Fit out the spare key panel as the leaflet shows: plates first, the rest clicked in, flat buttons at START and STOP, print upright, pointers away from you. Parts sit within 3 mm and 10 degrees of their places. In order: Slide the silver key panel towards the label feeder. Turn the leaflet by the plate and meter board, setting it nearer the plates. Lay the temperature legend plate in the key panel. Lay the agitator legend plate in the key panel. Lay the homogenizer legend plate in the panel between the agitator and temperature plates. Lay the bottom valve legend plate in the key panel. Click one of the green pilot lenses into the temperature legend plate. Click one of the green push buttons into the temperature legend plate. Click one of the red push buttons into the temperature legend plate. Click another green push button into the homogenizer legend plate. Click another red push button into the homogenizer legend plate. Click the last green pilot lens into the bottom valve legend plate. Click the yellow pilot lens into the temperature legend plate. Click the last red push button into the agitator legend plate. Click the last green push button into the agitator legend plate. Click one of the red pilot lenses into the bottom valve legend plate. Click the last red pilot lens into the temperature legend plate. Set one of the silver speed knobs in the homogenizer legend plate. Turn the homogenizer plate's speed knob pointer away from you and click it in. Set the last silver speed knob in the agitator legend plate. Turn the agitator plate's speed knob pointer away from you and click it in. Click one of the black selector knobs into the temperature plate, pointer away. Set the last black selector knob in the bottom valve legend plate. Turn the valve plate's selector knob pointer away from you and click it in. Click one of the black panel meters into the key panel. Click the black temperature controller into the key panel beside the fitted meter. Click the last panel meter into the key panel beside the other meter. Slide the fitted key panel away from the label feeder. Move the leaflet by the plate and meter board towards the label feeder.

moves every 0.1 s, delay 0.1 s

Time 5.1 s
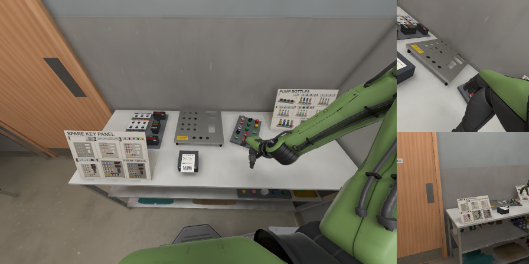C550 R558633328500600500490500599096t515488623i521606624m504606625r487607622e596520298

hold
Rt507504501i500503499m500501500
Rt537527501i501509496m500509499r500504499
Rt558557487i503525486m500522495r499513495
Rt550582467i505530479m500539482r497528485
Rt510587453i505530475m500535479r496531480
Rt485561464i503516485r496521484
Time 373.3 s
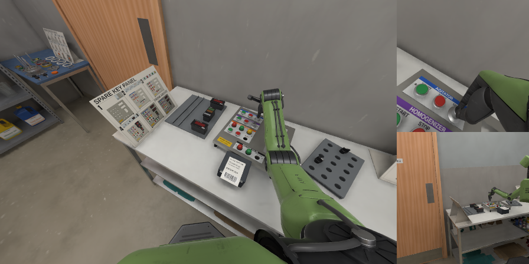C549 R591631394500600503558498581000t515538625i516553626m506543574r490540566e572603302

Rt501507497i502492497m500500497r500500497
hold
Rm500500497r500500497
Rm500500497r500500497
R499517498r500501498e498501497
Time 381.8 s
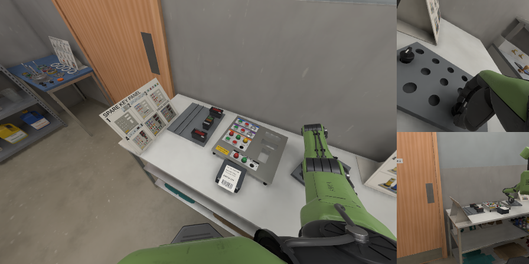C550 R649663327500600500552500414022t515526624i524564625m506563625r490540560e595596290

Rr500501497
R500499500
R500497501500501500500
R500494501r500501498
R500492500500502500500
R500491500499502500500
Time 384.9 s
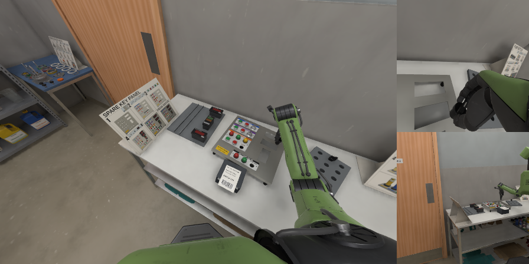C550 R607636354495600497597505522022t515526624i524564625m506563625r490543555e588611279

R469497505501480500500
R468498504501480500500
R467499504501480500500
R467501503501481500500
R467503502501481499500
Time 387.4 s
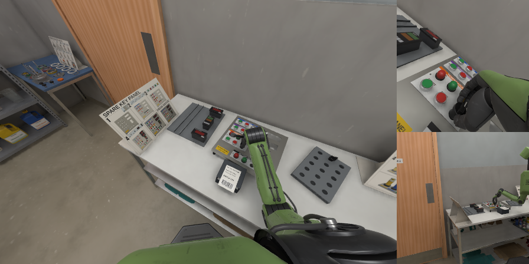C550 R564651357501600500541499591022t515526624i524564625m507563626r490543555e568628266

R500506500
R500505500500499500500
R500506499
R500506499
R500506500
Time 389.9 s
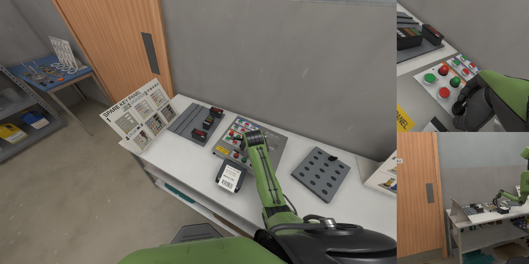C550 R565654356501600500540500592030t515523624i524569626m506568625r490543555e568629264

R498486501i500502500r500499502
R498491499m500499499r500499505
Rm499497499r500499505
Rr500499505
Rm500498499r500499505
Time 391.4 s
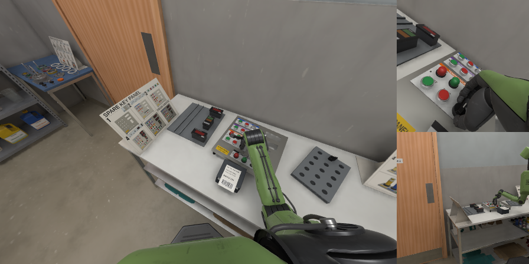C550 R564655357497600500546501589024t515526624i524565626m506563624r490540566e567629265

Rt500508498i499496498m500501500r500500499
Rt501513497i499493498m500498499r500500497
Rt501514496m500497498
Rt501514496i499492498m500495499r500500497
R499503501499498499500r500500497
R499503501500494497500i498492498
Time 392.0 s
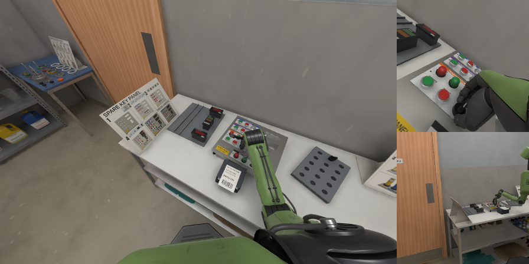C550 R564655357497600500546502589021t515528624i524564625m506563624r490540563e567629265

R498503500500491495500r500500497
R498503500500490494500
R499503500500492496500r500501497
R499503500500496498500
Rt500507499i500496499m500498499r500500499
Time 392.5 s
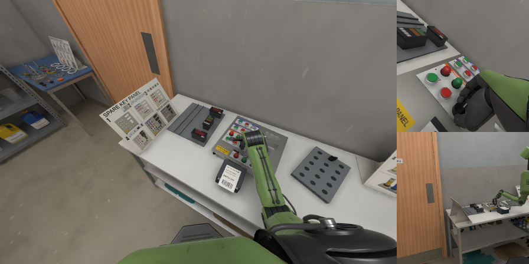C550 R564655357504600501533498594021t515528624i523564626m506563625r490541558e567629264

Rt500499500i500499500m500499500r500499502
R500502500t500498500i500501500m500501500r500499502
Rt500497500i500503500m500503500
Rt500497500i500504500m500504500
Rt500497500i500504500m500505500
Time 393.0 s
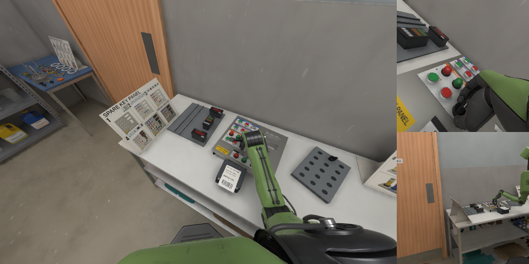C550 R564655357504600501533498594025t515525624i524566626m506564624r490540559e567629263

Rm500505501
Rt501500500m500506501
Rm500506501
Rm500507502
Rt500501500m500507502
R500500501m500508502
R500495502
R501489502500500499500m500508502
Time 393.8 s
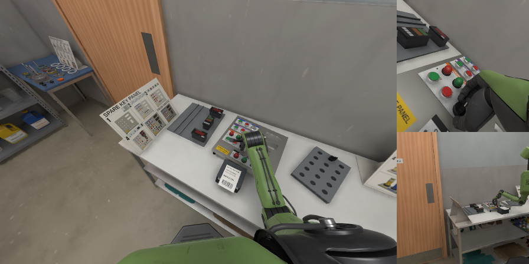C550 R564655356504600501533498594029t516524624i524569626m506566624r490540559e567629264

R501484502500503501500
R500485500499508504500i500502500m500501500r500500502
R500489499499508504500t500499500m500498499r500500504
R500495499500505502500r500500505
Rm500498500r500500504
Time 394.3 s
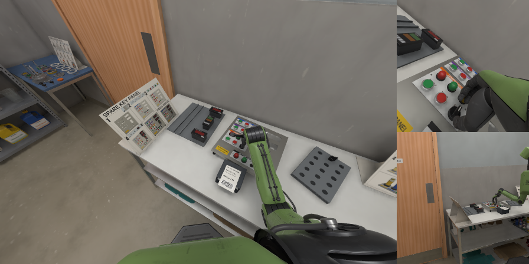C550 R564649356501600500540500591033t516524624i524571626m506573625r490540561e568628266

R500501500500500500500t499499500r500500503
hold
R502500503t500504501i500493500m500495500
R505500508500502500500m500495500
R506500508t500504500i500493500m500495500
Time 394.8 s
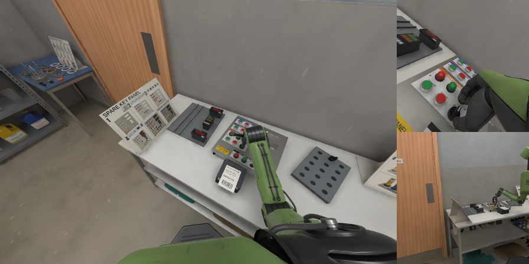C550 R564649357500600500542500591032t515523624i524570626m506570625r490540566e568628267

R504500505t500506500i500496500m500495500
R501500501t500504499i500497499m500498499
R500500500t500509498i499495499m500497499r500500498
R500501500t500501500i500499500m500499500r500500501
R500502500t500505498i499497499m500497499r500500499
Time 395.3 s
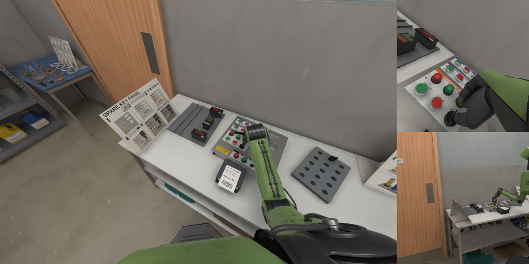C550 R566649359500600500543500590014t515533623i523560625m506563625r490540565e568627269

R500505500t500498501i500502500m500500501r500500501
R500507500
R500508499m500501501
R501511499499499500500t500496501
R502514499
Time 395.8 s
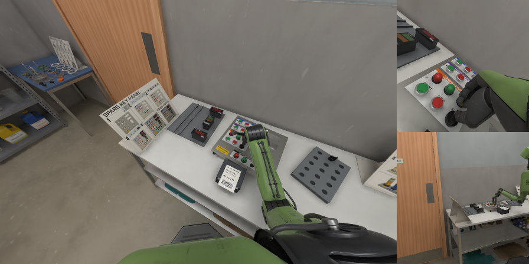C550 R566650360500600501543499590012t515535623i523562625m506563626r490540566e568628269

R503516500t501494502
R504517499t501493503
Rt502492503
Rt502491503
Rt503490503
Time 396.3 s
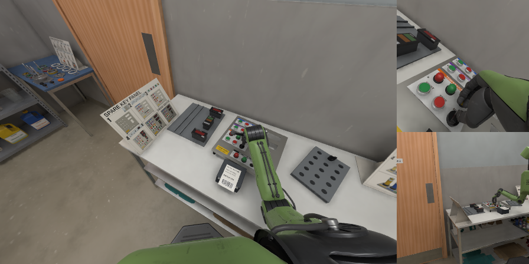C549 R566651360500600501542499591012t513536623i523562625m506563626r490540566e568628270

Rt504489503
R505512499t504488503
R505503499499501500500t505487503
R505494499499502500500
R503485499500502500500t504487503
R501482498t500497501
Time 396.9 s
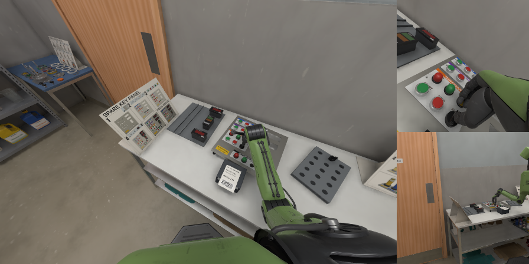C550 R566650359500600499543501590020t517527625i523562625m506563626r490540566e568627268

R500489498500501500500t498506499
Rt497508498
R501501501500500500500t498507498
hold
hold
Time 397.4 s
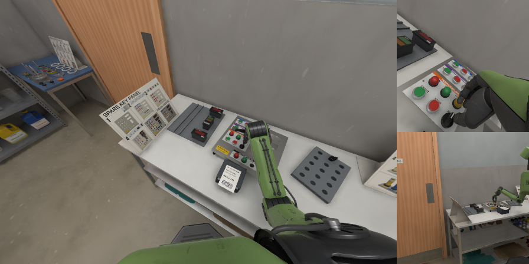C550 R566645359501600500545500589017t515530624i523562625m506563626r490540566e569626270

hold
hold
R500500500
hold
hold
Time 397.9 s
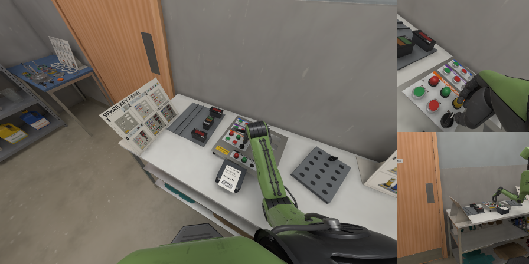C550 R566645359501600500545500589016t515531624i523562625m506563626r490540566e569626270

Rt500499501i501503501m500499499
Rt499490502i499513503m499493494
Rt500476502i499528502m499482476
Rt500464499i496532500m500481459
Rt501470498i493529496m501491459
Rt501482497i495517496m501500476
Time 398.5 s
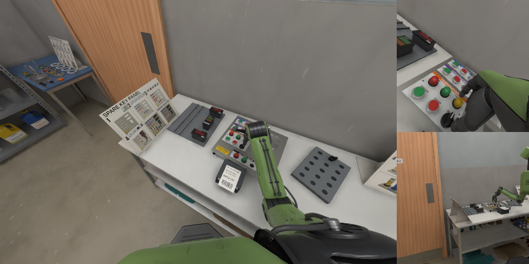C550 R566645359501600500545500589042t515509627i522589628m505544600r490540566e569626270

Rt500490497i495508497m500501490
Rm500500497
hold
Rt500499500m500500499
Rt500504501i500498500
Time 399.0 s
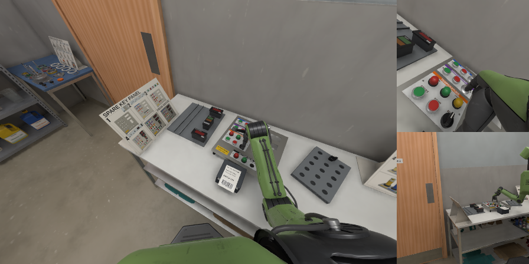C550 R566645359501600500545500589072t515488623i515605624m506544575r490540566e569626270

R506493502500501499500t500517502i500490502
R515485505500504498500t500517501i500488501
R527477508500506496500t500514501i500491500
R537473509499508495500t500512500
R544470509498510494500t500514500i500492499
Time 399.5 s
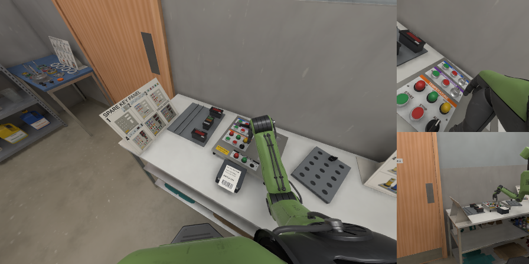C550 R575638361505600500550498586046t515506625i515591626m506543574r490540566e572624273

R547470508498512494500t500513500i500490500
R549471506498512495500t500503500i500489500
R550472505497513495500t500502500i500489500
R551474503497513496500t500501500i500495500
R552476501497513497500i500495500
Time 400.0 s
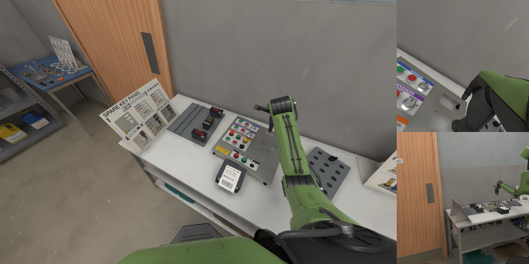C550 R600623365513599493568496573027t515518625i515576626m506543574r490540566e584611284

R553477499497513497500t500501500
R554478497497513498500t500506499i500491499m500500499r500500499
R554480496497512499500t500501500i500499500m500501500r500500501
R554481494497512500500m500500501r500500501
R554481492498511500500m500500501
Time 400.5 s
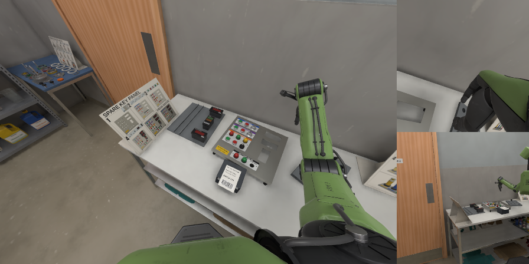C550 R628612364513598484583498556021t515522624i515571625m506544574r490540566e594597290

R554480491499510500500
R553480489501510501500r500500499
R552479487502509502500
R551478485503508502500
R550477483504507502500
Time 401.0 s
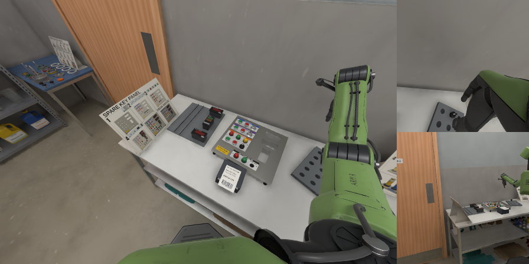C550 R656601358506598482592502540023t515520625i515573626m506543575r490540566e602581293

R548476481506507501500
R547475478507506501500
R544476477507505501500
R541479476508505501500
R534484478507504501500
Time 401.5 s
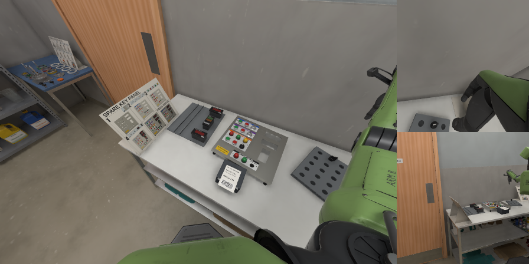C550 R680589347501600492596501529023t515520625i515573626m506543575r490540566e609564291

R528488481506502500500
R518493488504501500500
hold
hold
R499500501
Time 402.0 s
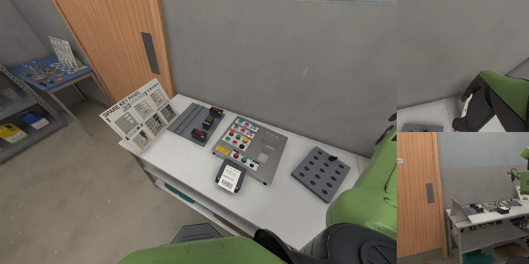C550 R691585341500600500597500526023t515520625i515573626m506543575r490540566e613555287

hold
R500501500
R500505500e500505500
R499509500e500510500
R499514500e500515500
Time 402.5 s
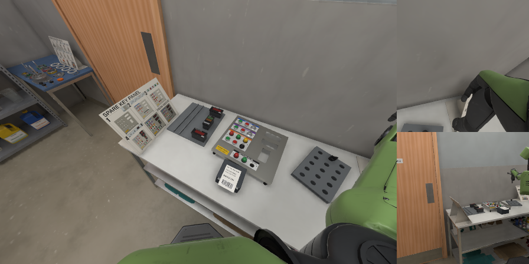C550 R691585341500600500597500526023t515520625i515573626m506543575r490540566e613556287

R500517500e500519500
R500521500e500522500
R500525500e500524500
R500528500e500525500
R499527500e500524500
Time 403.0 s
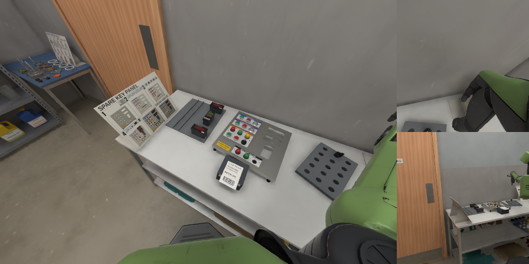C550 R691586341500600500597500526023t515520625i515573626m506543575r490540566e613556287

R499525500e500524500
R499524499e500524500
R499523499e500524500
R499522499e500524500
R499522500e500524500
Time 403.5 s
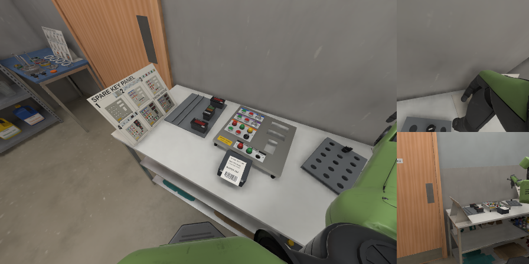C550 R691587341500600500597500526023t515520625i515573626m506543575r490540566e613555287

R500523500e500523500
R500523500e500524500
R499523499e500524500
R499523499e500524500
R499523499e500524500
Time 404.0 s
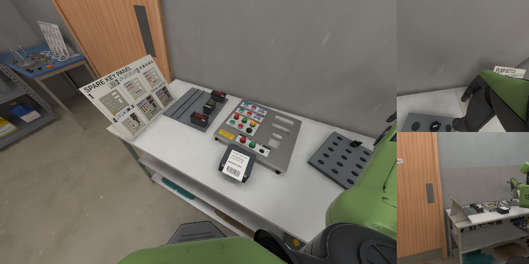C550 R691587341500600500597500526023t515520625i515573626m506543575r490540566e613556287

R499522500e500524500
R499523500e500524500
R499523500e500524500
R500524499e500524500
R500523499e500524500
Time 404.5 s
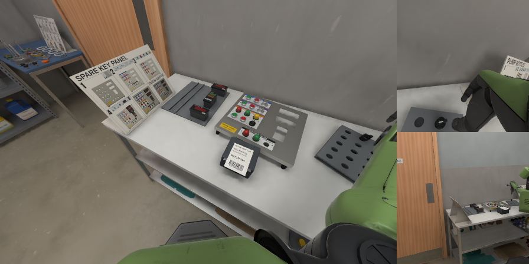C550 R691587341500600500597500526023t515520625i515573626m506543575r490540566e613555287

R499523499e500524500
R499523500e500524500
R499523500e500524500
R499522500e500524500
R499519500e500523500
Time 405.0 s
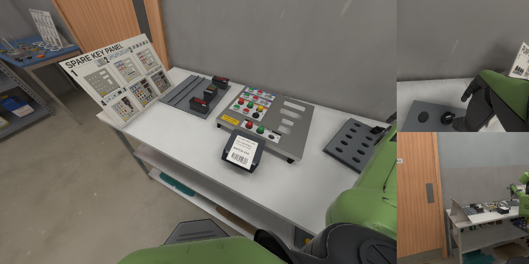C550 R691587341500600500597500526023t515520625i515573626m506543575r490540566e613554287

R500516499e500521499
R500512499e500515499
R500507500
hold
hold
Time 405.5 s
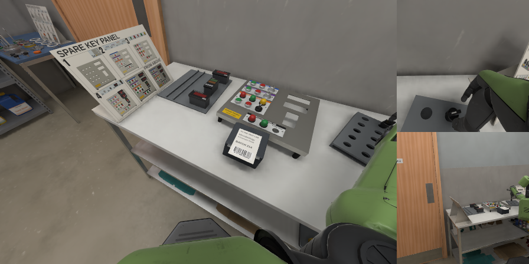C550 R691585341500600500597500526023t515520625i515573626m506543575r490540566e613555287

hold
R500502500500501500500
R499509500500504499500
R499515500500506499500
R499518500500506500500
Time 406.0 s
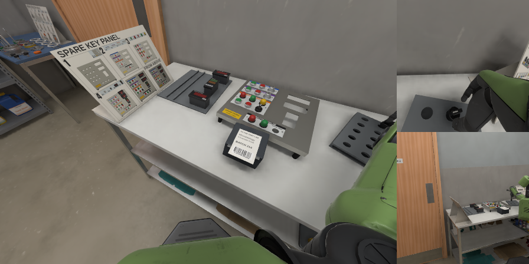C550 R691588341501600500597500522023t515520625i515573626m506543575r490540566e613557287

R500516500500505500500t500505500i500495500
R500511500t500506500i500494500
R499506500500501500500t500506500i500494500
R499503500t500505500i500494500
Rt500502500i500498500
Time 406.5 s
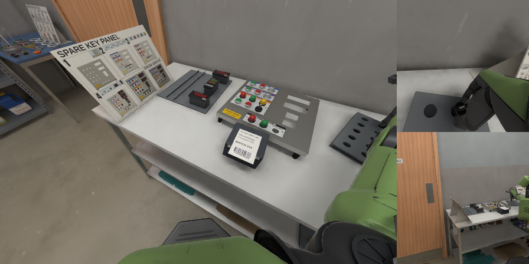C550 R691594341500600500599500517015t515526625i515568626m506543574r490540566e612560287

R500501500500500500500t500505499i500493498m500500499
Rt501510497i501488496m500500497r500500497
Rt501515496i502484495
Ri502486496m500500497r500500497
Rt501515496i502486496m500500497r500500497
R500497500m500500497
R500493500m500500497r500500497e500494500
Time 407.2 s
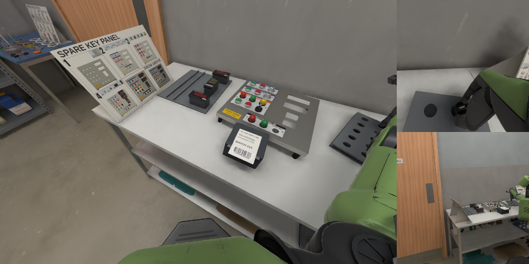C550 R691594341500600500599500517013t515527624i515565625m506544570r490540561e612560287

R500487500e500488500
R499482500m500500497r500501497e500482500
R499479500e500480500
R500475500m500500497r500501498e500478500
R500473500e500477499
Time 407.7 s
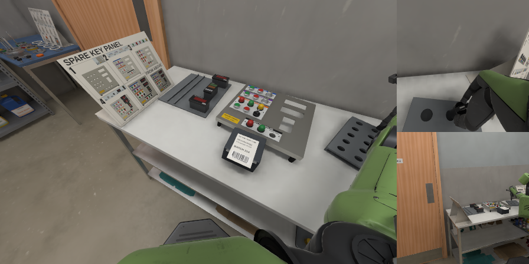C550 R690593341500600500599500517013t515527624i515565625m506544566r490541558e612561287

R500473500m500501498r500501499e500477500
R500475500e500477500
R500477500e500477500
R500478500e500478500
R500478500e500478500
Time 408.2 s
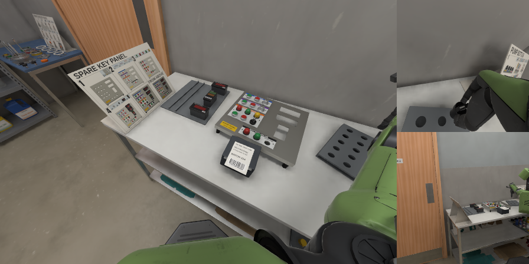C550 R690592341501600500599500517013t515527624i515565625m506545564r490542556e612560287

R500477500e500478500
R500477500e500478500
R500477500e500478500
R500477500e500478500
R500477500e500478500
